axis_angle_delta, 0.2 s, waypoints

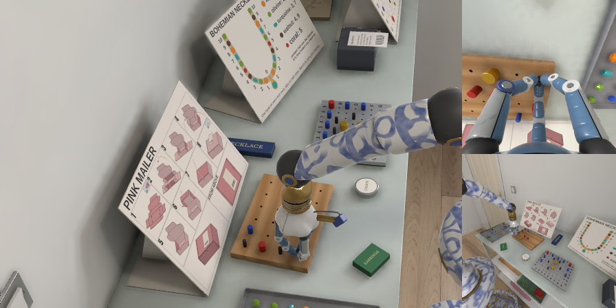R 539 -8 862, 1 -1 -100, 74 67 0, 4, tips 0 -10 147, 9 5 147, -8 5 147. Camera 641 924 2017, 1 -74 -67, -99 7 -10

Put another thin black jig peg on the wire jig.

position: -0.1 -0.1 2.1; gripper: 0.0; thumb: 0.0 1.1 -0.6; index: -1.4 -0.8 -0.9; middle: 1.4 -0.8 -0.9
